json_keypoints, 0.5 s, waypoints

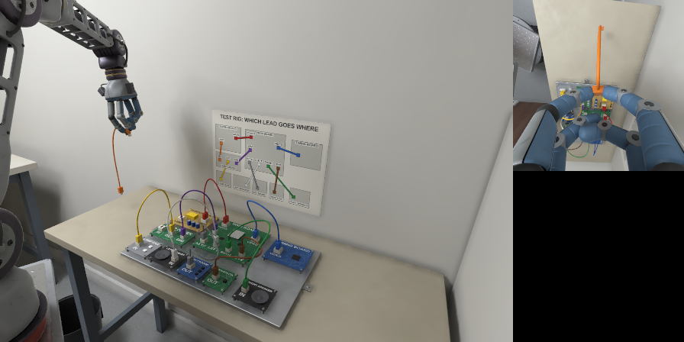R 672 403 319, 9 -15 -98, 86 51 0, 9, tips 19 -12 146, 18 12 146, -18 -15 115, -18 -4 139. Base. Camera 435 -581 531, 57 74 -35, 80 -60 3
{"arm": {"points": [660.9, 421.2, 437.3, 659.3, 395.6, 319.2, 683.9, 410.3, 319.1], "thumb": [18.5, -12.3, 146.3], "index": [18.4, 12.4, 145.7], "middle": [-18.4, -14.6, 115.3], "ring": [-18.4, -4.0, 138.9]}, "base": [0.0, 0.0, 0.000]}

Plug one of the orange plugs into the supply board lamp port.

{"arm": {"points": [660.5, 422.5, 436.3, 662.4, 398.8, 318.2, 679.5, 409.2, 318.1], "thumb": [19.0, 23.0, 122.4], "index": [18.4, -36.0, 106.1], "middle": [-18.4, -19.6, 112.1], "ring": [-18.4, 8.2, 132.7]}}
